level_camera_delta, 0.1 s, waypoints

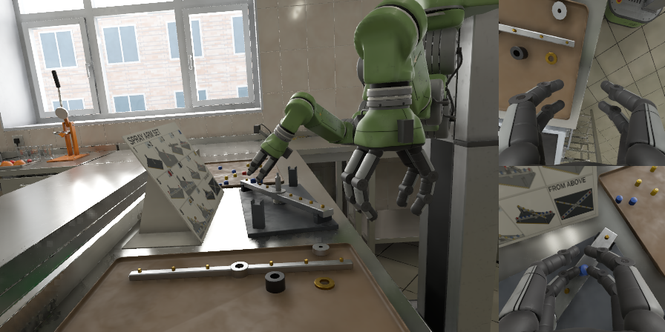R 4 241 1031, -57 79 22, 36 0 93, 6, tips 18 -11 147, 18 11 146, -18 15 147, -18 -11 147. L 201 178 487, 0 100 0, 99 0 15, 55, tips 19 36 146, 18 -35 146, -18 -36 146, -18 35 146. Base. Camera 327, -1 20 98, 100 7 0

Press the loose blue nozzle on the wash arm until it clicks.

R500506500500501499501t500500500i500500500m500497499r500500500 L499501500500500500499t500499500i500500500m500500500r500500500 B500500500
